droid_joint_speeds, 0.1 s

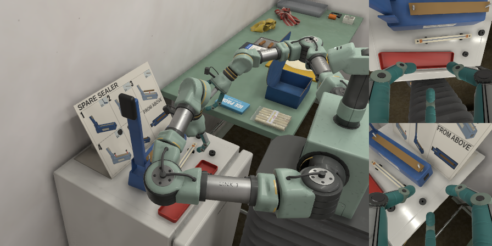R joints 103 67 -109 112 -100 46 -68, 543 -269 154, 48 46 -75, 26 -89 -38, 62, tips 0 -39 146, 34 19 147, -34 20 146. L joints 86 27 -65 113 -133 125 -21, 451 53 205, 9 -20 -98, 45 -87 22, 60, tips 0 41 146, 32 -19 146, -32 -19 146. Torso joints 370. Base. Camera 102 903 968, 32 -74 -59, -90 -44 6

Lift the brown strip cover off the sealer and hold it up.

[-0.05, 0.05, 0.04, 0.02, 0.06, -0.09, -0.02, 0.56, 0.000, 0.000, 0.000, 0.000, 0.000, 0.000, 0.000, 0.000, 0.000, 0.11, -0.66, -0.46, -1.07, -0.08, -0.04, -0.20, 0.55, 0.000, 0.000, 0.000, 0.000, 0.000, 0.000, 0.000, 0.000, 0.000, 0.000, 0.000, 0.000, 0.00]
